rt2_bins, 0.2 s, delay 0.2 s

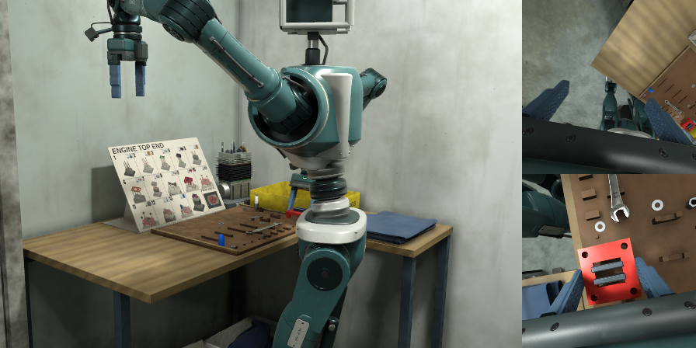R 113 -382 875, 16 39 -91, 93 -37 0, 71. L 430 230 1283, 0 0 -100, 0 -100 0, 110. Base. Camera -190 1443 1330, 23 -96 -18, -97 -24 2

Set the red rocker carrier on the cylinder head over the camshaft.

0 141 118 161 128 128 125 112 128 128 128 128 128 128 0 128 128 128
